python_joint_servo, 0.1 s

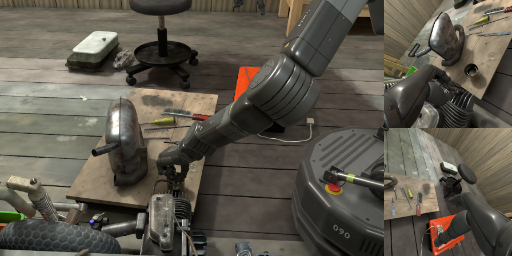R joints 115 19 -94 105 -132 85 -90, 603 6 603, 0 0 -100, 100 0 0, 96, tips 15 -12 123, 21 106 124, 4 106 125, -13 107 122, -28 104 102. L joints 7 59 -23 82 9 -13 61, 407 495 252, 0 -1 -100, -98 -18 1, 12, tips 16 -33 124, 23 -60 125, 6 -61 126, -10 -39 64, -21 -39 57. Torso joints 18. Camera -199 960 965, 62 -53 -58, -65 -76 0
right.servo_j([2.014, 0.329, -1.647, 1.840, -2.298, 1.477, -1.568])
right.gripper.move(0.096)
right.move_thumb(0.015, -0.012, 0.123)
right.move_index(0.021, 0.106, 0.124)
right.move_middle(0.004, 0.106, 0.125)
right.move_ring(-0.013, 0.107, 0.122)
right.move_little(-0.028, 0.104, 0.102)
left.servo_j([0.122, 1.023, -0.400, 1.426, 0.154, -0.226, 1.061])
left.gripper.move(0.012)
left.move_thumb(0.016, -0.033, 0.124)
left.move_index(0.023, -0.060, 0.125)
left.move_middle(0.006, -0.061, 0.126)
left.move_ring(-0.010, -0.039, 0.064)
left.move_little(-0.021, -0.039, 0.057)
torso.move(0.018)

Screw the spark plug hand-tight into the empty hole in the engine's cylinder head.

left.servo_j([0.065, 0.772, -0.122, 1.523, 0.021, -0.608, 1.198])
left.gripper.move(0.013)
left.move_thumb(0.015, -0.033, 0.124)
left.move_ring(-0.010, -0.040, 0.065)
left.move_little(-0.021, -0.039, 0.059)
